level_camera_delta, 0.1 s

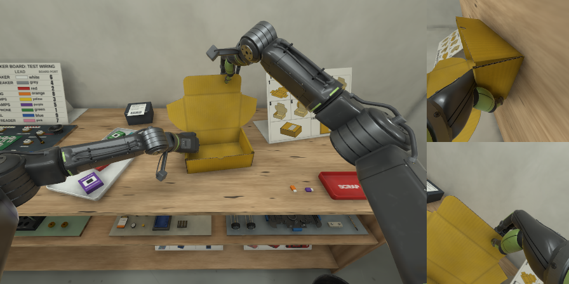R 45 194 607, -7 90 43, -28 -43 86, 0, tips 16 35 124, 22 51 125, 4 49 124, -13 47 121, -28 50 109. L -106 448 514, -22 65 73, -98 -15 -16, 6, tips 14 -36 123, 21 -58 124, 5 -56 125, -13 -54 122, -28 -56 109. Base. Head 0 39. Camera 477, 0 63 78, 100 0 0

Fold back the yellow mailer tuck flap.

R501500495503500500500t502521492i498490496m500498499r501497499l500499500 L500502500502501500494t498492498i500500500m500505498r500500500l500500500 B500500500 E501501
